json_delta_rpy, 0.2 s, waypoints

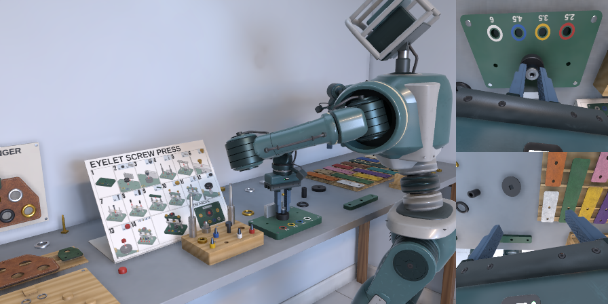R 351 -339 193, -1 -1 -100, 0 -100 1, 110. L 350 107 55, 0 -1 -100, 50 86 0, 21. Base. Camera -272 1241 540, 58 -78 -22, -81 -59 -3

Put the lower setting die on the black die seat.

{"right": {"position": {"x": -1.0, "y": -0.3, "z": -0.1}, "rotation": {"roll": 0.6, "pitch": -0.6, "yaw": 0.0}}, "left": {"position": {"x": 0.0, "y": 0.0, "z": -4.0}, "rotation": {"roll": 0.5, "pitch": 0.1, "yaw": 0.0}, "grip": 0.00}}
